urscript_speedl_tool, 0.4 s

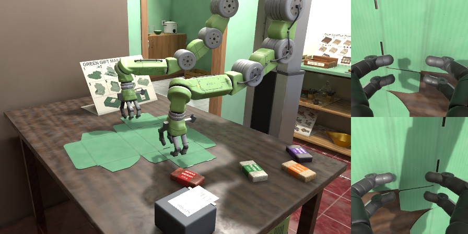R -209 516 1336, 12 98 -17, 52 -21 -83, 47, tips 18 -32 131, 18 31 131, -18 31 131, -18 -32 131. L -6 513 1009, -10 98 19, 52 21 -83, 47, tips 18 31 131, 18 -32 130, -18 -32 130, -18 32 131. Base. Camera 544, 1 35 94, 100 -2 0

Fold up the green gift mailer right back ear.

speedl(in_tool([-0.080, -0.006, 0.050, 0.00, 0.00, 0.00]), a=5) # right
rq_move(160) # right
set_thumb([0.000, 0.000, 0.000]) # right
set_index([0.000, 0.000, 0.000]) # right
set_middle([0.000, 0.000, 0.000]) # right
set_ring([0.000, 0.000, 0.000]) # right
speedl(in_tool([-0.079, 0.005, 0.048, 0.00, 0.00, 0.00]), a=5) # left
rq_move(160) # left
set_thumb([0.000, 0.000, 0.000]) # left
set_index([0.000, 0.000, 0.000]) # left
set_middle([0.000, 0.000, 0.000]) # left
set_ring([0.000, 0.000, 0.000]) # left
set_base([0.000, 0.000, 0.000])
